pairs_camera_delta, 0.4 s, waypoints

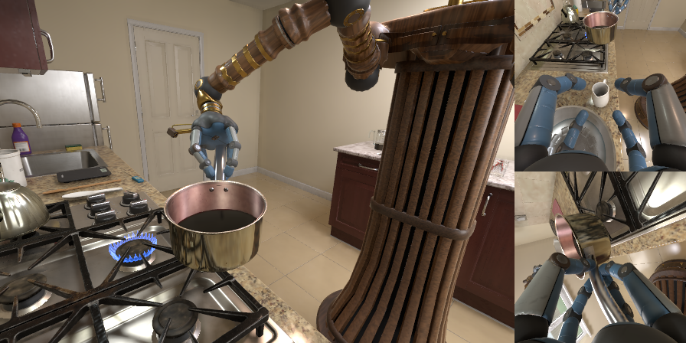R -93 7 619, 18 87 -45, 65 24 72, 16, tips 0 -26 176, 10 0 178, 0 10 178, -24 4 177. L 260 160 135, -61 26 75, 30 -80 52, 79, tips 0 50 179, 49 0 179, 0 -49 179, -50 0 179. Camera 1353, 3 -95 -30

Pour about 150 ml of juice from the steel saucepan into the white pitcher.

R: position x=+80 y=-4 z=-48 rotation rx=+0.8 ry=-0.6 rz=-0.9 grip=-14 thumb thumb_x=+2 thumb_y=+14 thumb_z=-8 index index_x=-40 index_y=+4 index_z=-35 middle middle_x=-5 middle_y=-40 middle_z=-34 ring ring_x=+27 ring_y=-14 ring_z=-17 | L: position x=+0 y=+0 z=+0 rotation rx=-0.2 ry=-0.4 rz=+0.0 grip=+1 thumb thumb_x=+0 thumb_y=+0 thumb_z=+0 index index_x=+0 index_y=+0 index_z=+0 middle middle_x=+0 middle_y=+0 middle_z=+0 ring ring_x=+0 ring_y=+0 ring_z=+0
